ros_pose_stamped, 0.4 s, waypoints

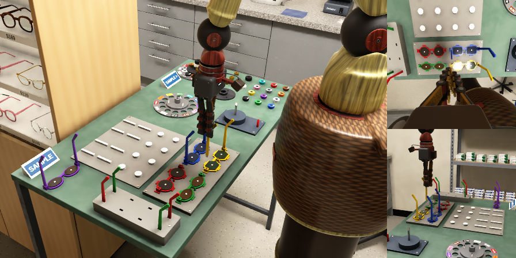R 403 18 154, 1 0 -100, -41 -91 0, 3. Base. Camera 378 920 754, 6 -83 -55, -100 -9 3
pose: {position: {x: 0.4027, y: 0.0175, z: 0.1539}, orientation: {x: 0.978, y: -0.211, z: 0.004, w: 0.001}}
gripper: {position: 0.0026}
base: {forward: 0.0000, left: 0.0000, turn_left: 0.000}

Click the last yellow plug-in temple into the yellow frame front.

pose: {position: {x: 0.4027, y: 0.0168, z: 0.1172}, orientation: {x: 0.978, y: -0.211, z: 0.004, w: 0.001}}
gripper: {position: 0.0000}
